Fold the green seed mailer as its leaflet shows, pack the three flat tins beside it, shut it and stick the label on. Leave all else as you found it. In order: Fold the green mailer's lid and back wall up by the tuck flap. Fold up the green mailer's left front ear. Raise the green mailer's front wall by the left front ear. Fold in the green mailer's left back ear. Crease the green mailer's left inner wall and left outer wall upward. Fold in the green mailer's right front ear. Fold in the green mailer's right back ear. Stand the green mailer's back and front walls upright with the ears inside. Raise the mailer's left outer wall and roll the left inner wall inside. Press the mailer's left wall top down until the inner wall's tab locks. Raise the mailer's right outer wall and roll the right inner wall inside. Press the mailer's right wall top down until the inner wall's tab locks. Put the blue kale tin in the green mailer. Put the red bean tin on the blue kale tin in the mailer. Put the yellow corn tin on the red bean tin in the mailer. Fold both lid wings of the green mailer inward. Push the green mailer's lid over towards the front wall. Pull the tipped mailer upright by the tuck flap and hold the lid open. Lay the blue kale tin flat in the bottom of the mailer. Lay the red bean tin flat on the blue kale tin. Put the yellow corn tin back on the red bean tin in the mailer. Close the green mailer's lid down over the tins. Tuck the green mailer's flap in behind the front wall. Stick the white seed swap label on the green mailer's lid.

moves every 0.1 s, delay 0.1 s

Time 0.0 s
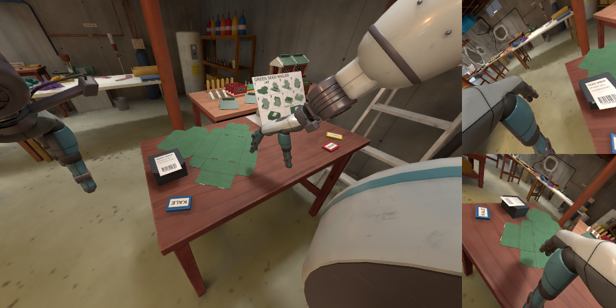C537 R533585364500600500423499564119t521486652i530630654m506630655e610445300 L411560318500600500577500436119t522514652i530370654m506370654e364521207 E450537

hold
R500499500 L500499500
R500495500e502496499 L500495500e500507502
R500490500e503492500 L500490500e500510504
R500486500e503488500 L501486500e501506504
R500483500e502484500 L501482500e502501503
R500479500e499479498 L500478500e503497504
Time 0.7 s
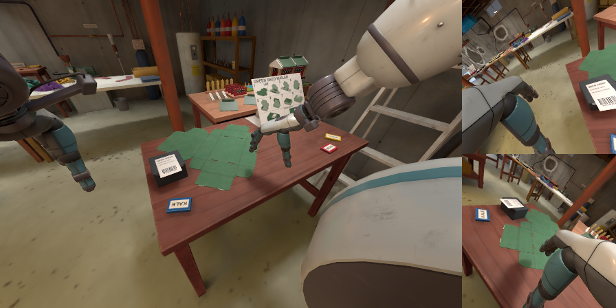C537 R532585364500600500423499564119t521486652i530630654m506630655e610445300 L410560318501600500577500436119t522514652i530370654m506370654e364527208 E450537

R500475500e495474495 L500475500e504495504
R500476500e497476496 L500476500e503493503
R500477500e500479498 L500477500e503490502
R500479500500500501500e505482499 L500479500500500501500e503488501
R501479500e501480499 L501480500e503488501
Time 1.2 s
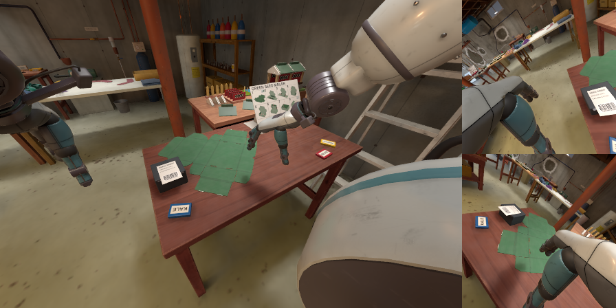C537 R530583366500600501423499564119t521486652i530630654m506630655e607444300 L408558320501600501577500436119t522514652i530370654m506370654e363535212 E450537

R501480500e499479500 L501479500e503488501
R500478500e500479499 L500478500e503487501
R499477500e502479499 L499478500e503486501
R499477500e501478499 L500477500e503484500
R500478501e500478500 L500478500e503484500
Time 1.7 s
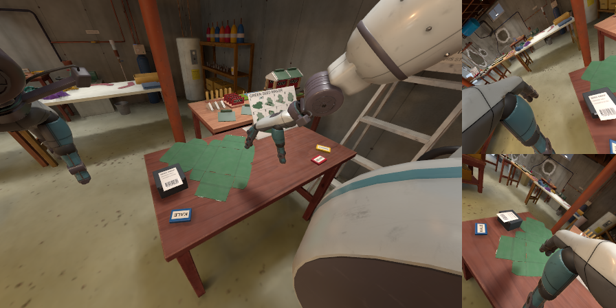C537 R528583368499600501424498564119t521486652i530630654m506630655e605444301 L406558322500600501577501436119t522514652i530370654m506370654e363539214 E450537

R501478501e505481499 L500477500e503485500
R500479500e504481500 L500478500e503485500
R500480499e504481501 L500479500e504484499
R500478500e496475500 L500478500e504483499
R500478500e501478501 L500478500501500500500e504483498
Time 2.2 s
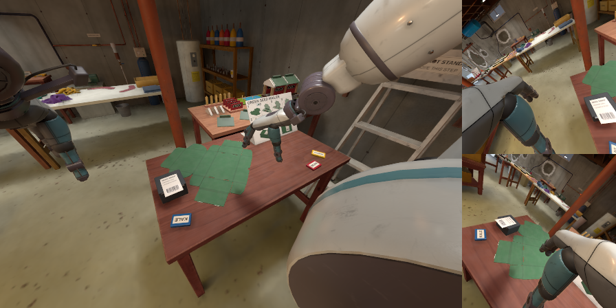C537 R526583370499600501424498564119t521486652i530630654m506630655e604446303 L403558324500600501577501436119t522514652i530370654m506370654e362543216 E450537

R500477500501500500500e509483500 L500478500e505483499
R500478500e501477501 L501478499e505483499
R501479500e496475503 L501477500500500501500e506481498
R500479500e499476503 L500478500e506481498
R499479500e506480503 L500479500e507482497
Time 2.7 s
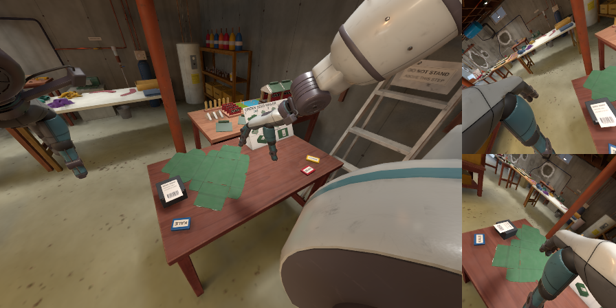C537 R522584373499600502423498564119t521486652i530630654m506630655e601447306 L400559327499600501577501436119t522514652i530370654m506370654e361546219 E450537

R500478500e507481503 L501478500e507482497
R501479500e509482504 L501479500e508482496
R501479500e509482505 L500479500e509482495
R500480500e510483506 L499480500e510483494
R500481500e510484507 L500482500e511485494
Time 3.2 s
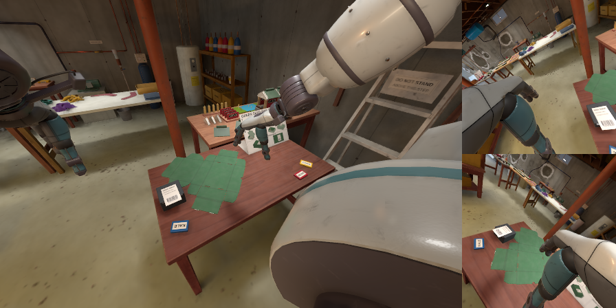C537 R517587377498600502423498564119t521486652i530630654m506630655e599450313 L394561331499600501577501436119t522514652i530370654m506370654e360550222 E450537

R500485500e513489510 L500487500e513487493
R500489500e513493511 L499492500500500499500e513491492
R500495500499500499500e507496509 L499497501e510500496
R500500500e500498505 L499503501499500499500e506509501
R499502500e497499502 L499505501e502510503
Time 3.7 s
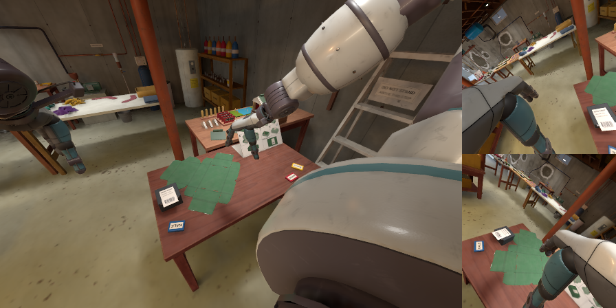C537 R508592385499600501423499564119t521486652i530630654m506630655e596457325 L385567339500600501577501436119t522514652i530370654m506370654e358557226 E450537

Re499498497
Re500499497
Re500499498
Re501500499
Re501500499
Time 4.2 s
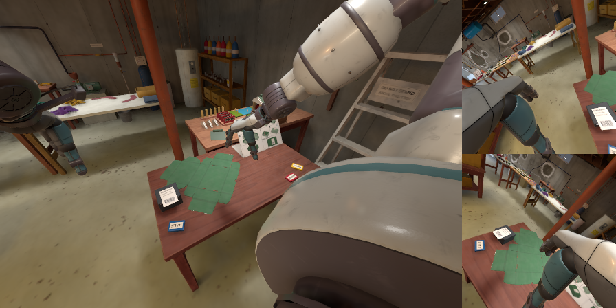C537 R508593384500600501423499564119t521486652i530630654m506630655e595457325 L385569339501600500577499436119t522514652i530370654m506370654e359560226 E450537

R500500501 L500500501
E488509
E461529
L500498499 E429552
R500499499 E407569
